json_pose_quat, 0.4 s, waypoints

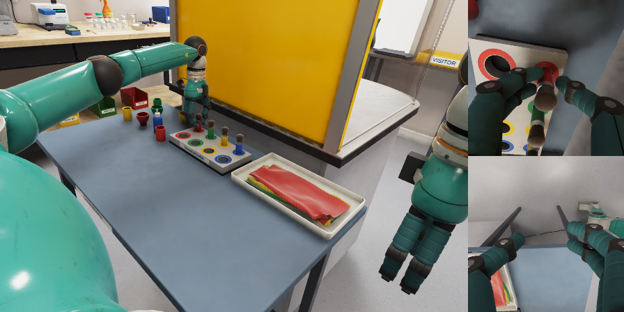R 424 -308 190, -1 0 -100, -100 2 1, 49, tips 0 -34 145, 12 33 147, -12 33 147. L 684 389 59, 2 -5 -100, 100 9 1, 17, tips 0 20 146, 12 -11 147, -12 -18 147. Base. Camera 79 -309 470, 65 57 -50, 69 -73 7
{"right": {"position": [0.424, -0.308, 0.190], "rotation": [0.002, 0.701, -0.713, -0.002], "gripper": 0.049, "thumb": [0.000, -0.034, 0.145], "index": [0.012, 0.033, 0.147], "middle": [-0.012, 0.033, 0.147]}, "left": {"position": [0.684, 0.389, 0.059], "rotation": [0.022, 0.676, 0.737, -0.011], "gripper": 0.017, "thumb": [0.000, 0.020, 0.146], "index": [0.012, -0.011, 0.147], "middle": [-0.012, -0.018, 0.147]}, "base": [0.000, 0.000, 0.000]}

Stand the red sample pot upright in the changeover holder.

{"right": {"gripper": 0.050, "middle": [-0.012, 0.034, 0.147]}, "left": {"gripper": 0.036, "thumb": [0.000, 0.027, 0.146], "index": [0.012, -0.026, 0.147], "middle": [-0.012, -0.026, 0.147]}}
